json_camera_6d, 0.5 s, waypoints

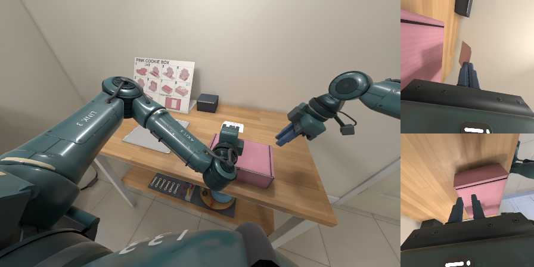R 273 21 455, -35 62 70, -34 61 -71, 20. L 110 -14 469, 32 -50 81, 4 -84 -54, 0. Base. Head 19 40. Camera 446, 0 -76 -64
{"right": {"position": [0.273, 0.021, 0.455], "rotation": [0.873, 0.488, 0.002, -0.342, 0.614, -0.711], "gripper": 0.020}, "left": {"position": [0.110, -0.014, 0.469], "rotation": [-0.946, -0.204, 0.251, 0.040, -0.843, -0.537], "gripper": 0.000}, "base": [0.000, 0.000, 0.000], "head": [0.324, 0.700]}

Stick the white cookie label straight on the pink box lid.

{"right": {"position": [0.273, 0.021, 0.455], "rotation": [0.873, 0.488, 0.002, -0.342, 0.614, -0.711], "gripper": 0.020}, "left": {"position": [0.138, 0.042, 0.415], "rotation": [-0.942, -0.215, 0.259, 0.031, -0.821, -0.571], "gripper": 0.000}, "base": [0.000, 0.000, 0.000], "head": [0.323, 0.700]}
